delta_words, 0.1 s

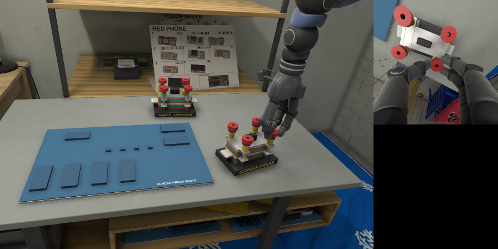R 278 398 651, 0 100 1, 75 0 66, 19, tips 0 -21 176, 15 20 178, -15 20 178. Base. Camera 522, 4 52 85, 100 -7 0

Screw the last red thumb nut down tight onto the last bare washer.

R left 1 up 1 away 2 cw 24 close 15t500515494i500489496m500488496 B500500500
